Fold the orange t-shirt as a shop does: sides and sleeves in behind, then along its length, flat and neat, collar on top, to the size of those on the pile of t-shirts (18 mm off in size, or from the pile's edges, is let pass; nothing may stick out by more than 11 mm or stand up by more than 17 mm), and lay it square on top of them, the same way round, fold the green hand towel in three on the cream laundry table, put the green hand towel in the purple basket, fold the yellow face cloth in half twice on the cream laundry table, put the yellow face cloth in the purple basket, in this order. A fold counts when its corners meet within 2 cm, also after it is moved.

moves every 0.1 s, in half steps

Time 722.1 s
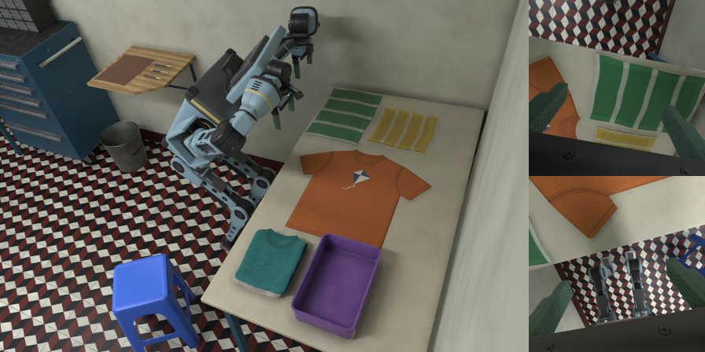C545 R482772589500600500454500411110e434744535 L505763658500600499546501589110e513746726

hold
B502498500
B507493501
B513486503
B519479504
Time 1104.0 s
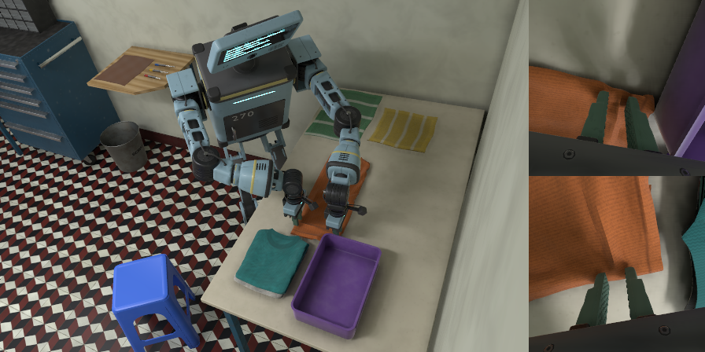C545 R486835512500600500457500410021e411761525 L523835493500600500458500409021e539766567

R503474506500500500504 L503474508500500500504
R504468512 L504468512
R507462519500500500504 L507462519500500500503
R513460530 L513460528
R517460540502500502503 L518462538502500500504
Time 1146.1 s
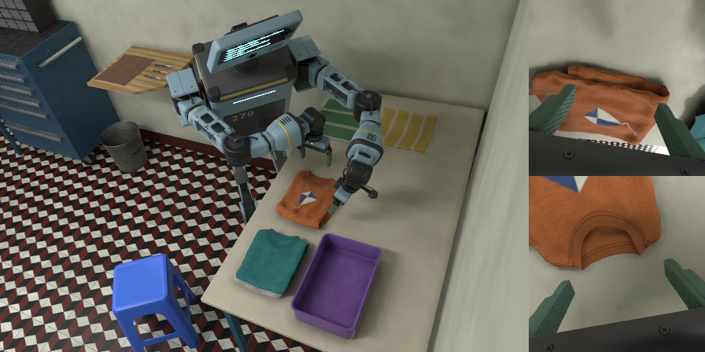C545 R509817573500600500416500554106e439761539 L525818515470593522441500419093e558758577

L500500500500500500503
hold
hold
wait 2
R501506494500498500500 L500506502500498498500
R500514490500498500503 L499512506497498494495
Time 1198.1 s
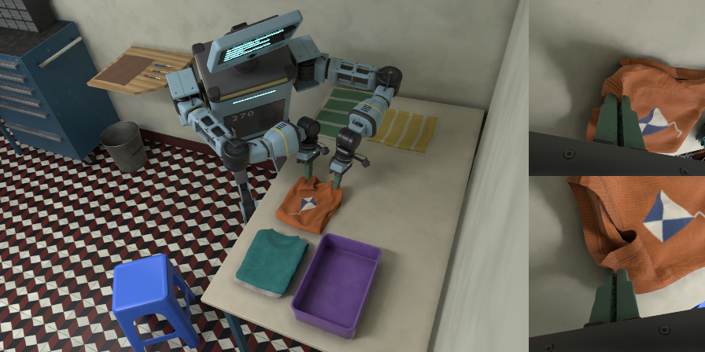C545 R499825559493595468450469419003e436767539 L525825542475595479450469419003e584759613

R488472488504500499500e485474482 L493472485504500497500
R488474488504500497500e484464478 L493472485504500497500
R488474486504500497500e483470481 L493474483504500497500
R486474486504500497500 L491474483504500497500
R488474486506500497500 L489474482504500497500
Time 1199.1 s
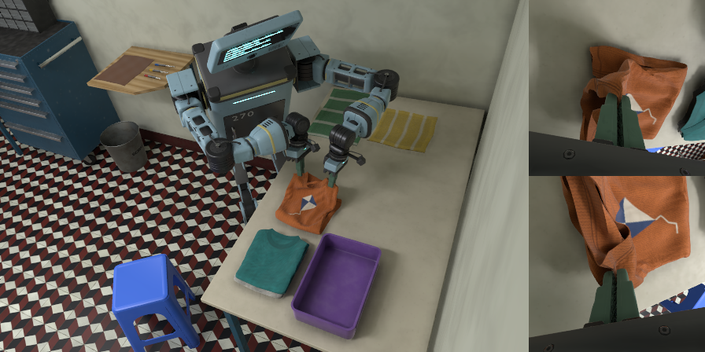C545 R492811550497597475449478417003e425757529 L520811532479597487449478417003e579753600

R487478482506500499500 L489478480504500497500
R487478482506500499500 L489478480506500497500
R485480480504500497500 L489478480506500497500
R485480480504500497500 L488480478504500497500
R487482482504500497500 L489482480502500498500
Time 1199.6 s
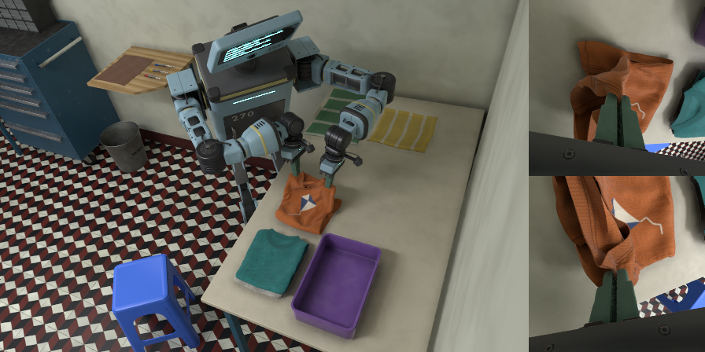C545 R488806545499598480448482416003e418755526 L517806526482598491448482416003e574750593

R489484482 L489484484504500497500
R492488487502500498500 L491488485
R492490491 L494492489
R495496495502500500500 L497494494
hold
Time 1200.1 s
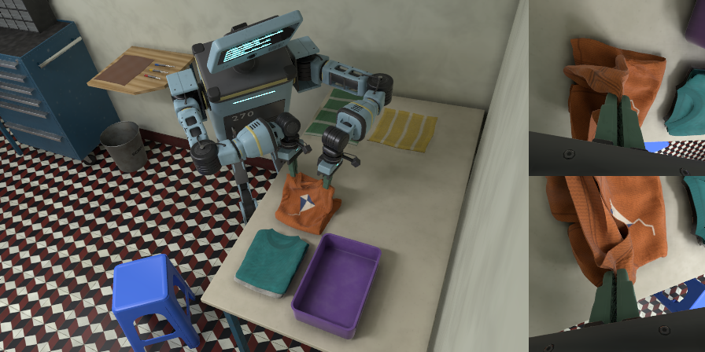C545 R486803542501598481448484416003e414754524 L516803523483598492448484416003e571749589

L500500500
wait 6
R503504506 L503504506
R506510511 L506510511
R510518514 L510518514
R513524518498500500500 L513524518
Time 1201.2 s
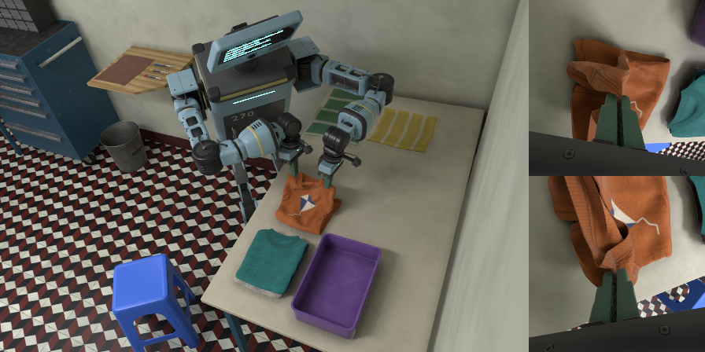C545 R488805544501598481448484416003e415755525 L517805525483598492448484416003e572750590

R513528520 L513528520e515506520
R512530522 L511532520e513506518
R511534520 L511534518498500500500
R511536516500500500500 L511536516
R510538514 L511538516502500500500
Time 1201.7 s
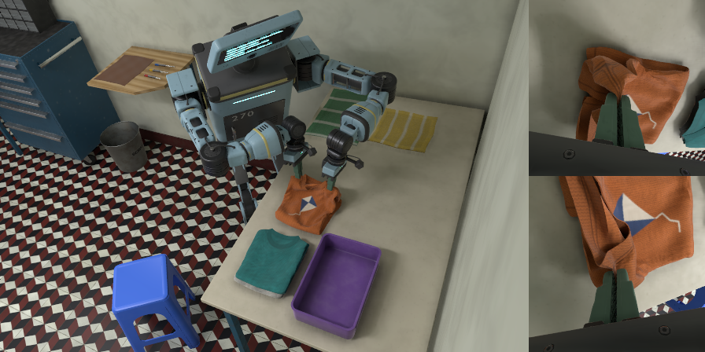C545 R491814550500598480448483416003e420759528 L520814530482598491448483416003e576753596

R510538513504500499500 L510538514504500499500
R508538511506500497500 L508538511504500497500
R506540509505500495500 L508540509505500495500
R505540507505500495500 L505540505505500495500
R505542503506500497500 L505540503506500497500
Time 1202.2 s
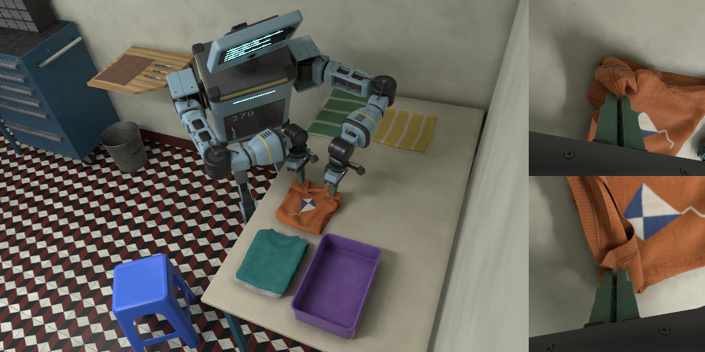C545 R493825553503599484447488416003e421766529 L522825533485599495448488416003e576757596

R502538500507498495500 L502538502508500497500
R500532498507498495500 L500534498507500495500
R499526496506500497500 L498526498505500495500
R500520498504500497500 L500518498504500497500
R500510500 L502510500
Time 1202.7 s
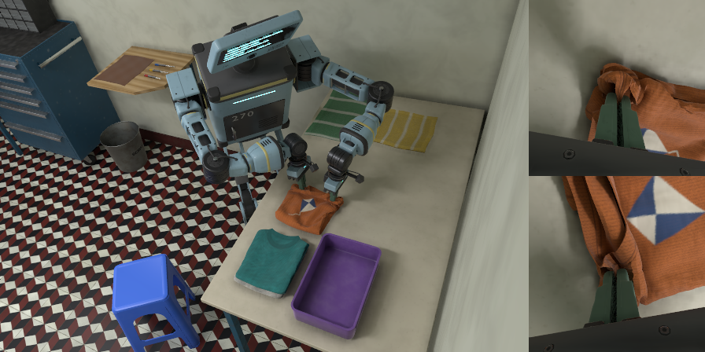C545 R493833552506599490448494415003e418771529 L522833533488599501447494415003e573761593

L500504500
hold
hold
L500500498
R498500498500502500500 L497500496 B500500502
R495500497 L495500497502502500500 B500500503
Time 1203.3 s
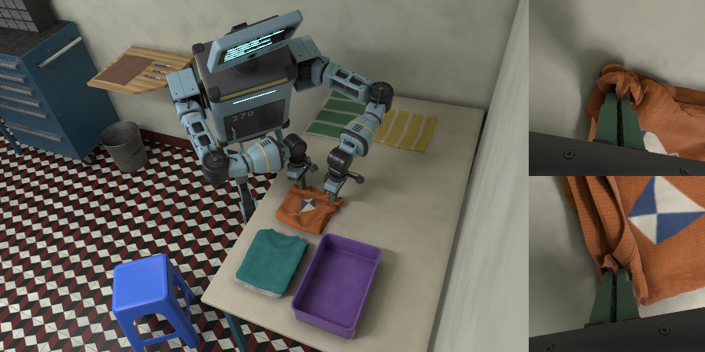C545 R493833552506599490447494415003e418771529 L522833533488599501448494415003e573761593

R493500497502502500500 L493500495 B500500505
R491500495 L489500492500502500500 B500500507
R491500493500504500500 L487500492500504500500 B500500508
R489500494 L486502490500504500500 B500500510
R487500494500504500500 L484502488500504500500 B500500511
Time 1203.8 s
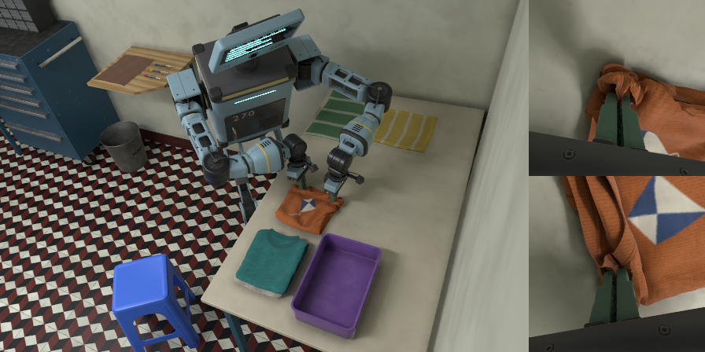C545 R493833552506599490448495415003e418771528 L522833533488599501447495415003e571761593

R485502492500506500500 L482500487500506500500 B501500513
R482502491500506500500 L477500485500506500500e484494478 B501500514
R482500489500506500500 L477500483500506500500 B500499516
R480500489500506500500 L475500482500506500500 B500499517
R478500489500508500500 L473500482500508498500 B500500518
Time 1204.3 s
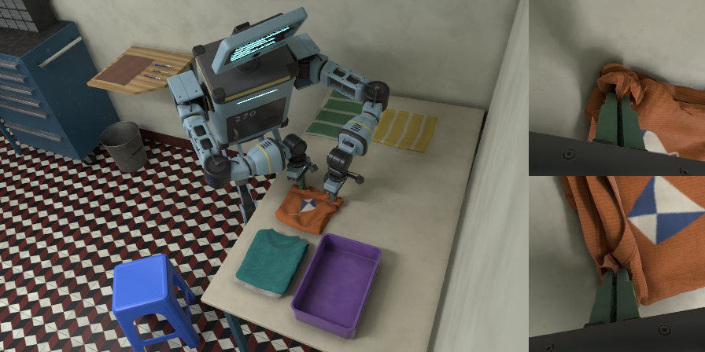C545 R493833552506599490447495415003e420771524 L522833533488599501447495415003e569761595

R478500487500508500500 L472502480500508498500 B500500519
R477500485500508500500 L472502478500508500500 B501500520
R475500486500508500500 L468500479500508500500 B501500521
R473500486500508500500 L466500477500508500500 B500500522
R473500486500508500500 L468500477500508500500 B500500522
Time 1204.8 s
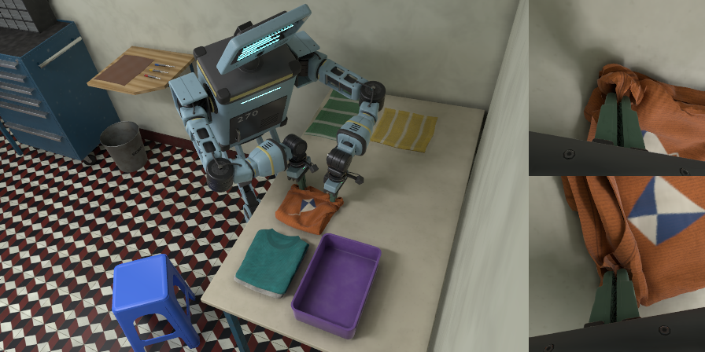C545 R493833552506599490448495415003e422771519 L522833533488599501448495415003e566762597

R471500486500510500500 L466500477500510500500 B500500523
R471502484500510502500 L466500477500510500500 B501499524
R473500486500510502500 L466500475500510500500 B501499524
R471500484500510500500 L463500474500510500500 B500500524
R471500484500508500500 L464502476500510500500 B500500524
